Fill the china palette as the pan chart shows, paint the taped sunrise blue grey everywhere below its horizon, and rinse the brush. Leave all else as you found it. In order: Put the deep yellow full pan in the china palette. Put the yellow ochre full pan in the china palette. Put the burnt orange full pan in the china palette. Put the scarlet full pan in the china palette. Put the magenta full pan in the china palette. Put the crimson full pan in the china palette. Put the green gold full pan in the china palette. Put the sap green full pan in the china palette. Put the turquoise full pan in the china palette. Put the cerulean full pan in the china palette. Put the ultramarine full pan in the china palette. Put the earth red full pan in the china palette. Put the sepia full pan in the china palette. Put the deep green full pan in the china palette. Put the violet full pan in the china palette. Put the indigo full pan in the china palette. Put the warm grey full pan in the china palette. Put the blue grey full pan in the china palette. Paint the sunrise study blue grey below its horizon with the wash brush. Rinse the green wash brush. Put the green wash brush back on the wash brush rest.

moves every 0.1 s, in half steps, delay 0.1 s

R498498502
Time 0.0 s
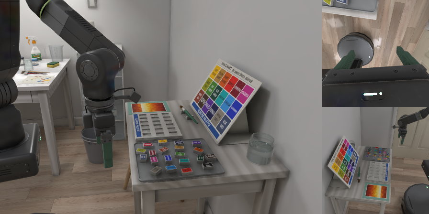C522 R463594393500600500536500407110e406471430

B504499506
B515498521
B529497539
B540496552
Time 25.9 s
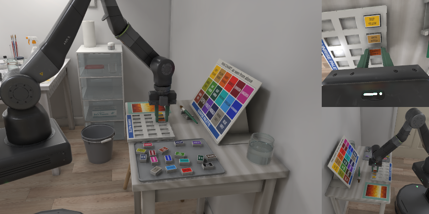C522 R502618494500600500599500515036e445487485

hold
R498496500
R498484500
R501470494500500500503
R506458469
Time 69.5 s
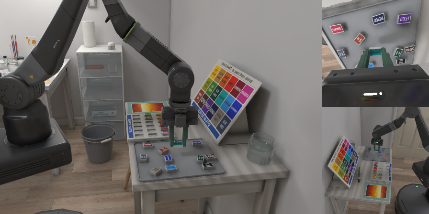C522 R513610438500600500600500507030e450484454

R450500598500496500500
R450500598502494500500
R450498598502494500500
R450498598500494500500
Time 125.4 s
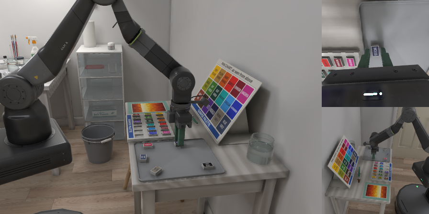C522 R518619451500600500524500403028e457491461

hold
R498498500500500500487
hold
hold
hold
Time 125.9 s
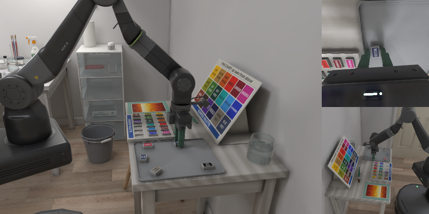C522 R518619451500600500524500403023e457491461

hold
hold
R496496499498500500496
R496484499
R495470503500500500500
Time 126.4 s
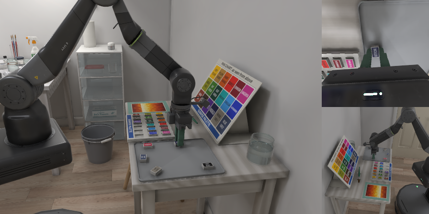C522 R518619451500600500524500403019e456490461

R480458515
R460454529500502500500
R437466546500504500500
R424486556500506500500
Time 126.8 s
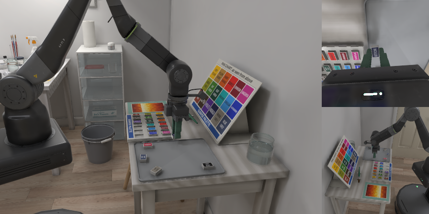C522 R513610455500600500523500403019e447483464

R419498562500506500500
R419500562
R417498559502504500500
R417498559502506502500
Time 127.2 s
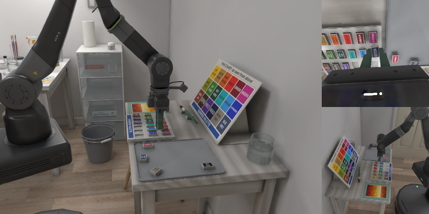C522 R496610468500600500519500402019e437477470

R421502558
R430506553500504500500
R451514536
R473518519
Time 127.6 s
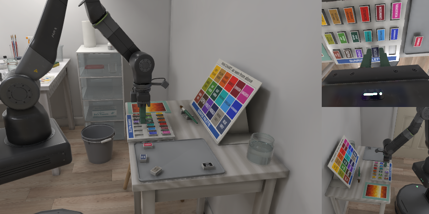C522 R480611480500600500516500401019e430474476

R489514505
hold
hold
hold
